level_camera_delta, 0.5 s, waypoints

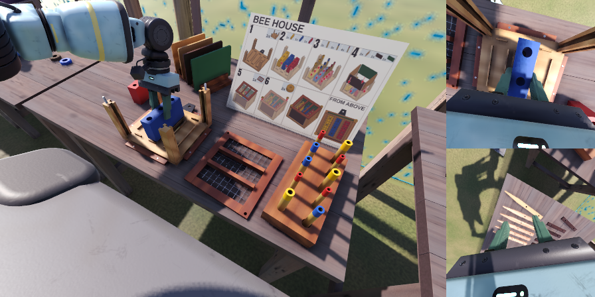R 475 181 25, 0 100 -1, -18 1 98, 48. L -187 399 455, -10 95 -30, -87 7 49, 36. Base. Head 29 52. Camera 478, 0 78 62, 100 0 0

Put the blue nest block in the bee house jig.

R500500500 L503506496505500506490 B500500500
